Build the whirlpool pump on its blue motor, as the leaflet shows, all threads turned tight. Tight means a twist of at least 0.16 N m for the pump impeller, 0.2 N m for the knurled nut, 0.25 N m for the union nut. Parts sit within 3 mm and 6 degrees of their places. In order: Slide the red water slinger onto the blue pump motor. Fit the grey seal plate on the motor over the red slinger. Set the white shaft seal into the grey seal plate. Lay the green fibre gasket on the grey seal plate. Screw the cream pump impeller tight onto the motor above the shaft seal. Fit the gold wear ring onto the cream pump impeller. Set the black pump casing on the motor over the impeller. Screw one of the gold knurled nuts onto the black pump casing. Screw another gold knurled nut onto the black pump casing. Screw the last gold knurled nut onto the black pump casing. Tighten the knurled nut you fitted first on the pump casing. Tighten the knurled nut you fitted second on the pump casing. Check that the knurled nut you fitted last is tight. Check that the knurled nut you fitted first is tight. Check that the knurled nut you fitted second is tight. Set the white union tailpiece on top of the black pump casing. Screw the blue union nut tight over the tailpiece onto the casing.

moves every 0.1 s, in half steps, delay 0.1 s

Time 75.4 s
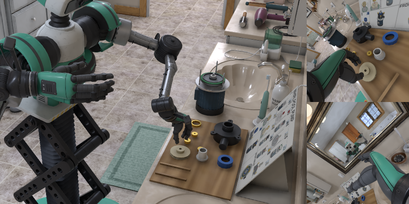C531 R472618489573504568568493427096t515488623i521606624m504606625r487607622l472604602e386694502 L540745597500600501434501425030t515475625i524431626m506431625r490460566l479461559e525679660

hold
hold
hold
L502514496t500505500i500496500m500496500
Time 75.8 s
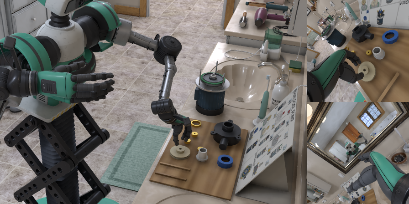C531 R472618490573504568568493427096t515488623i521606624m504606625r487607622l472604602e386694502 L540747597500600500434501425030t515475625i524431626m506431625r490460566l479461559e524680660

L502528495499502502500t500508500i500493500m500493500
L500536496
L501532498
L500528500
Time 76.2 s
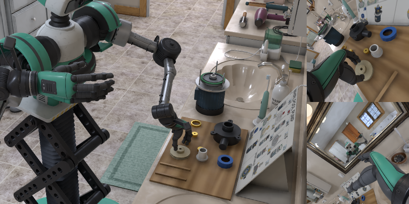C531 R472618490573504568568493427096t515488623i521606624m504606625r487607622l472604602e386694502 L540752596499600500433500426043t515482625i524424626m506424625r490460566l479461559e524682659

L500520500
hold
hold
hold
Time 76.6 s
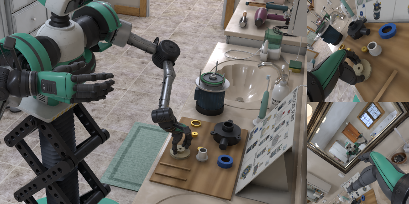C531 R472618490573504568568493427096t515488623i521606624m504606625r487607622l472604602e386694502 L540756596500600500433500426044t515483625i524424626m506424625r490460566l479461559e523684658

L500502500
hold
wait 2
Lt500495500i500504500m500503500
Lt500493500i500506500m500505500
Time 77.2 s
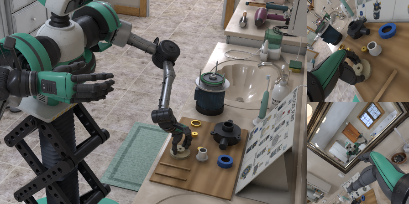C531 R472618490573504568568493427096t515488623i521606624m504606625r487607622l472604602e386694502 L540756596500600500433500426043t515482625i524424626m506424625r490460566l479461559e523684658

Li500506500m500505500
Lt500494500i500506500m500505500
Lt500495500i500506500m500505500
Lt500495500i500506500m500505500
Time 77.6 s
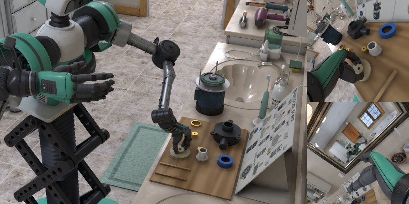C531 R472618490573504568568493427096t515488623i521606624m504606625r487607622l472604602e386694502 L540756596500600500433500426029t515475625i524432626m506430626r490460566l479461559e523684658

Lt501496499i499503499m500502499
Lt502485496i499507498m500506498r500499498l500500498
Lt503476492i498511496m499510496r500500497
Lt503473491i498513496m499512496r500500497l501500497
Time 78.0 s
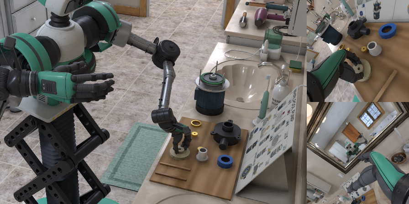C531 R472618490573504568568493427096t515488623i521606624m504606625r487607622l472604602e386694502 L540756596500600500433500426027t515474625i524433626m506431625r490460565l479461558e523684658

Li498514496m499513495r500500497
L500490500t502475491m500513495r500500497l501499498
L500478500r500500497l500500498
L502460501r500500497l500500498e508480506
